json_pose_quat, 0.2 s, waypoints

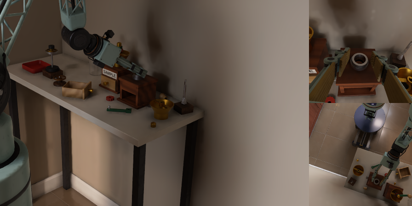R 858 285 146, 83 -12 -54, -14 -99 0, 60. Camera -375 -959 778, 67 62 -41, 69 -72 5
{"arm": {"position": [0.858, 0.285, 0.146], "rotation": [0.032, 0.876, -0.064, 0.477], "gripper": 0.060}}

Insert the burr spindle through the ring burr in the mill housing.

{"arm": {"position": [0.859, 0.281, 0.160], "rotation": [0.034, 0.878, -0.063, 0.473], "gripper": 0.053}}
